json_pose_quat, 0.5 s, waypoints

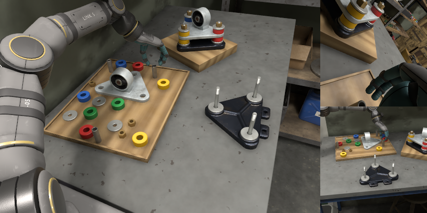R 635 87 75, 0 0 -100, 50 -87 0, 27, tips 13 20 104, 20 59 105, 5 59 105. Base. Camera 12 -246 516, 66 34 -67, 41 -91 -6
{"arm": {"position": [0.635, 0.087, 0.075], "rotation": [0.000, -0.966, -0.258, -0.001], "gripper": 0.027, "thumb": [0.013, 0.020, 0.104], "index": [0.020, 0.059, 0.105], "middle": [0.005, 0.059, 0.105]}, "base": [0.000, 0.000, 0.000]}

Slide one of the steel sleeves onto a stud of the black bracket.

{"arm": {"position": [0.636, 0.087, 0.052], "gripper": 0.013, "thumb": [0.013, 0.027, 0.104], "index": [0.020, 0.051, 0.105], "middle": [0.005, 0.050, 0.105]}}
